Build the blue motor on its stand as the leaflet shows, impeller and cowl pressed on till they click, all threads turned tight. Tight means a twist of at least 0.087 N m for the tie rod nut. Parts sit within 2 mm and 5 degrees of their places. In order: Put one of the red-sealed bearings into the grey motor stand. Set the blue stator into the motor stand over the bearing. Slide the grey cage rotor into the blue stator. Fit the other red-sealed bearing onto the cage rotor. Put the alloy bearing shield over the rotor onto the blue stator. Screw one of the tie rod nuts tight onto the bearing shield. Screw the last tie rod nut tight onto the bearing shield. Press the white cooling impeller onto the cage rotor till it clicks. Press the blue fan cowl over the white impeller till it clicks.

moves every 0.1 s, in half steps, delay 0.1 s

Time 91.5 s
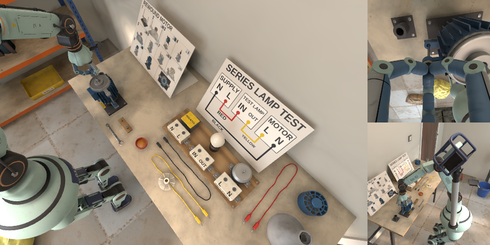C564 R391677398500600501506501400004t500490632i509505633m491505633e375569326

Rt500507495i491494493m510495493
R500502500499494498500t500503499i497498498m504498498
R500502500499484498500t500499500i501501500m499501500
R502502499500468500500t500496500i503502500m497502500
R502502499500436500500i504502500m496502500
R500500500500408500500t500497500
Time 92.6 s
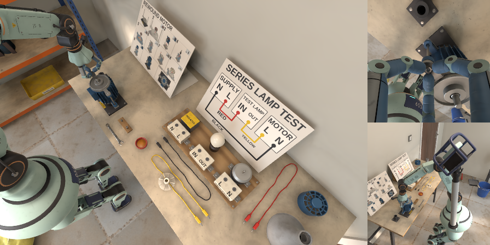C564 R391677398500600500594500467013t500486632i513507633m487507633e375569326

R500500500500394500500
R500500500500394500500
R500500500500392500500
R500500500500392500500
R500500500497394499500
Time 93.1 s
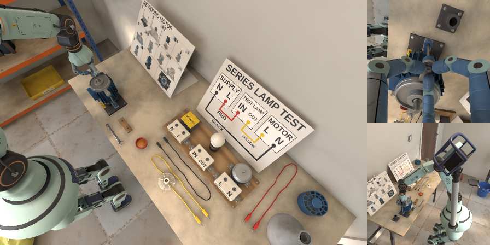C564 R391677398500600501578499563013t500486632i513507633m487507633e375569326

R500500500497394499500
R500500500500394500500
R500500500500392500500
R500500500500394500500
R500500500498394501500
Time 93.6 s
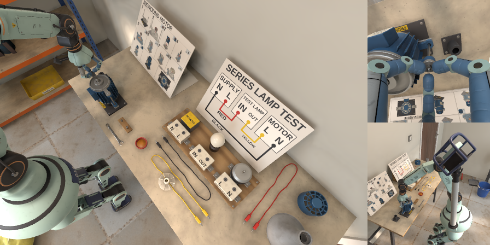C564 R391677398500600501488499599013t500486632i513507633m487507633e375569326

R500500500497392499500
R500500500499394498500
R500500500500402500500
R500500500500438500500
hold
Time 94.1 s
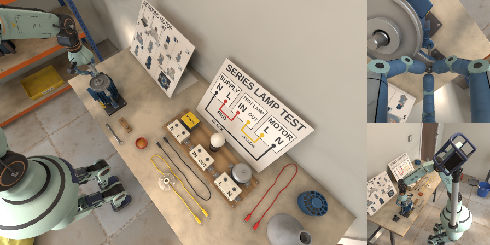C564 R391677398500600501412500548013t500486632i513507633m487507633e375569326

hold
R500500500500500500500
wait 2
R500500500500502500500t500505500i495498500m505498500
R500500500500504500500
R500500500500514500500t500505500i495497500m505497500
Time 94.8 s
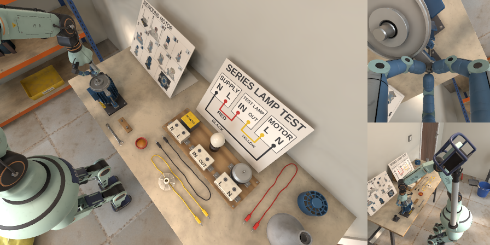C564 R391677398500600501411500545008t500489632i511506633m489506633e375569326

R500500500500532500500t500502500i500500499m505497499
R500502500500564500500t500502498i495497496m504497496
R500502500500592500500t500503497m504497495
R500502500500604500500m504497496
R500502500501606502500i495497496
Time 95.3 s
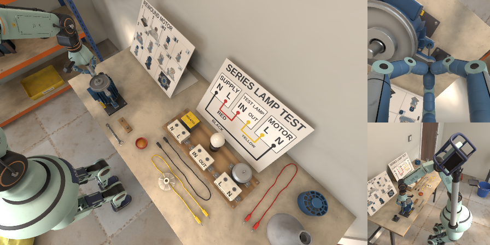C564 R391677398501600500448500585005t500490632i509506633m491505632e375569326

R500502500503606501500t500504497i494496496m506497496
R500500500502608499500
R500500500500606500500t500505496i493495495m507497495
R500502500500606500500
R500500500500606500500t500506496i492495494m508496494
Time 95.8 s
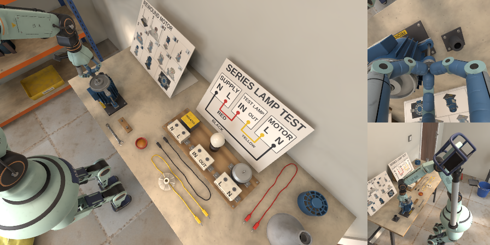C564 R391677398500600500545499589005t500490632i509506632m491505632e375569326

R500500500501606502500t500507495i491494493m509496493
R501500502503608501500
R501500502502604499500t500508494i490493492m511495492
R501500502500606500500
R503500501500606500500t500509494i489493491m512494491
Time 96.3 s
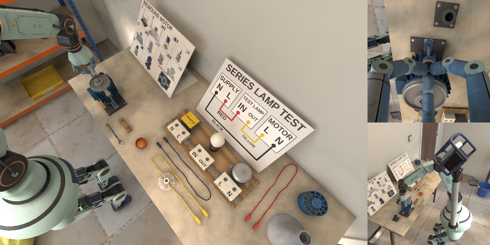C564 R391677398500600501600500509005t500490632i509505632m491505632e375569326

R503500501502606499500
R503500501502606499500
R503500501500606500500
R503500501500606500500
R503500501502606499500
